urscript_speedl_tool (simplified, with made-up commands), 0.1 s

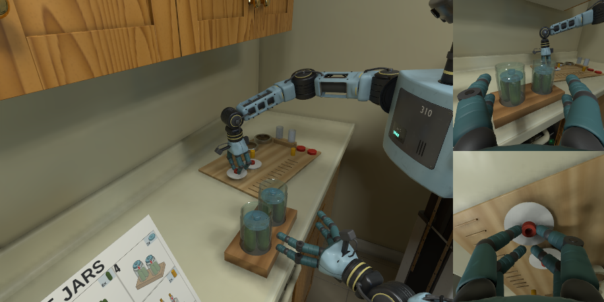R 38 572 965, 13 99 7, -50 0 87, 20, tips 18 -17 131, 19 19 131, -19 11 130, -19 -12 129. L 168 486 509, -54 0 84, 84 0 54, 112, tips 19 66 131, 19 -66 131, -19 -66 131, -19 66 131. Base. Camera 622, -1 46 89, 100 3 0

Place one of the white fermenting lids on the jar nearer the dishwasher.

right: speedl(in_tool([0.036, -0.140, -0.153, 0.00, 0.00, 0.00]), a=5)
right: rq_move(244)
right: set_thumb([0.000, 0.000, 0.000])
right: set_index([0.000, 0.000, 0.000])
right: set_middle([0.000, 0.000, 0.000])
right: set_ring([0.000, 0.000, 0.000])
left: speedl(in_tool([0.000, 0.002, 0.004, 0.00, 0.00, 0.00]), a=5)
left: rq_move(0)
left: set_thumb([0.000, 0.000, 0.000])
left: set_index([0.000, 0.000, 0.000])
left: set_middle([0.000, 0.000, 0.000])
left: set_ring([0.000, 0.000, 0.000])
set_base([0.000, 0.000, 0.00])
